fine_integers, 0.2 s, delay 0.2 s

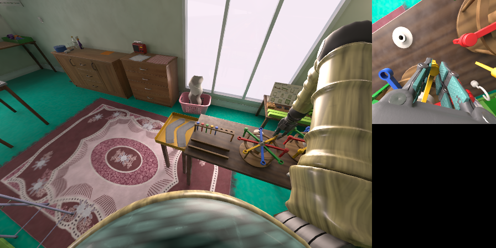R 609 -763 152, 2 -2 -100, -96 -30 -1, 20. Base. Head -8 46. Camera 129 -14 872, 69 -9 -72, -14 -99 0
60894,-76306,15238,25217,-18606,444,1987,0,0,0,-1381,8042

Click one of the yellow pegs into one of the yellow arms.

60833,-76108,16335,25279,-18671,228,28,-2,0,9,-1355,8048
